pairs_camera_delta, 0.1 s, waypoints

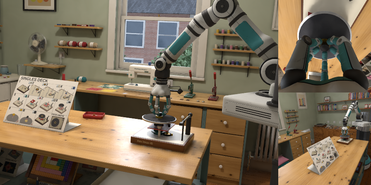R 108 102 1636, -5 98 18, -86 5 -51, 33, tips 0 -25 147, 23 -8 147, 15 19 147, -14 20 146, -23 -8 147. Base. Camera 538, 5 -98 -17

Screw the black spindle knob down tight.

position x=+0 y=+0 z=+0 rotation rx=+1.9 ry=-37.5 rz=-6.8 grip=-1 thumb thumb_x=+0 thumb_y=+0 thumb_z=+0 index index_x=+1 index_y=+0 index_z=+0 middle middle_x=-1 middle_y=+0 middle_z=+0 ring ring_x=+0 ring_y=+0 ring_z=+0 little little_x=-1 little_y=+0 little_z=+0 | base forward=+0 left=+0 turn_left=+0.0
